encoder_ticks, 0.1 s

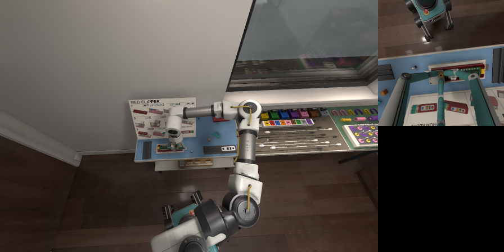R joints 106 40 -111 106 -86 75 -150, 481 -106 63, 1 0 -100, 83 56 1, 16, tips 0 -14 199, 13 7 200, -13 7 199. Torso joints 308. Base. Head -22 60. Camera 100 -32 1013, 46 -19 -87, -38 -92 0
3251,2500,789,3253,1072,2901,344,16,0,-14,199,13,7,200,-13,7,199,308,0,0,2048,1792,2732

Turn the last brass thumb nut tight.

3235,2502,797,3250,1062,2900,150,7,0,-10,199,8,4,199,-9,5,199,310,0,0,2048,1793,2732
